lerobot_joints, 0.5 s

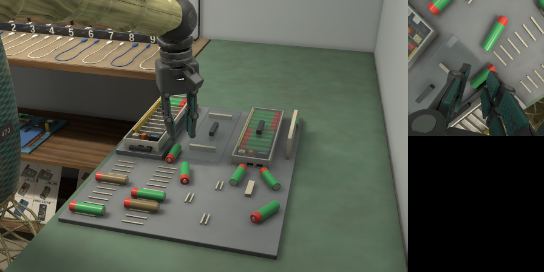R joints 129 24 65 115 -61 -69 -41, 599 47 85, 4 3 -100, -87 -48 -5, 29. Torso joints 458. Camera 879 -876 541, -22 87 -44, 97 25 1
{"j1.pos": 129.0, "j2.pos": 24.2, "j3.pos": 65.4, "j4.pos": 114.5, "j5.pos": -61.0, "j6.pos": -69.0, "j7.pos": -40.9, "grip.pos": 26, "t1.pos": 458.0}

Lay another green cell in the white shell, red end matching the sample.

{"j1.pos": 129.4, "j2.pos": 29.2, "j3.pos": 60.1, "j4.pos": 113.6, "j5.pos": -60.6, "j6.pos": -70.6, "j7.pos": -36.0, "grip.pos": 26, "t1.pos": 457.3}
